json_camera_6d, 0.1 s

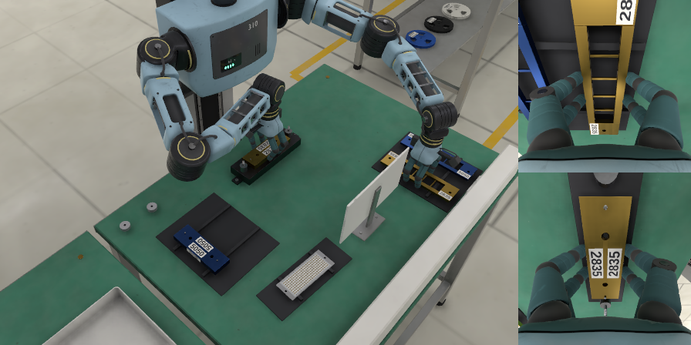R 22 -71 1502, -1 67 74, -74 -51 45, 44, tips 19 -29 131, 19 31 131, -19 31 131, -19 -29 131. L 456 5 1464, -1 67 74, -68 54 -50, 52, tips 19 34 130, 19 -35 131, -19 -35 131, -19 34 131. Base. Camera 1108, 0 -67 -74
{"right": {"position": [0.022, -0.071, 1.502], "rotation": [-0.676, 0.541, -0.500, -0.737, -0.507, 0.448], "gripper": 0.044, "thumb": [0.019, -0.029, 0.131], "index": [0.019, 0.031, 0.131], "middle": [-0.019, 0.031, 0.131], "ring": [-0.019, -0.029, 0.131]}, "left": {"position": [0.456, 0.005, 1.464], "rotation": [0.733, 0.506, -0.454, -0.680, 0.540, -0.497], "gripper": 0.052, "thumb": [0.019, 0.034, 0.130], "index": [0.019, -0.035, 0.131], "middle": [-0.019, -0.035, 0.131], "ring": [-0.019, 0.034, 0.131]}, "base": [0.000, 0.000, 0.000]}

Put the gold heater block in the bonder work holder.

{"right": {"position": [0.022, -0.070, 1.504], "rotation": [-0.676, 0.542, -0.500, -0.737, -0.506, 0.448], "gripper": 0.027, "thumb": [0.019, -0.026, 0.130], "index": [0.019, 0.024, 0.130], "middle": [-0.019, 0.025, 0.130], "ring": [-0.019, -0.023, 0.129]}, "left": {"position": [0.456, 0.005, 1.464], "rotation": [0.733, 0.505, -0.455, -0.680, 0.541, -0.496], "gripper": 0.038, "thumb": [0.019, 0.019, 0.128], "index": [0.019, -0.010, 0.125], "middle": [-0.019, -0.010, 0.125], "ring": [-0.019, 0.010, 0.125]}, "base": [0.000, 0.000, 0.000]}
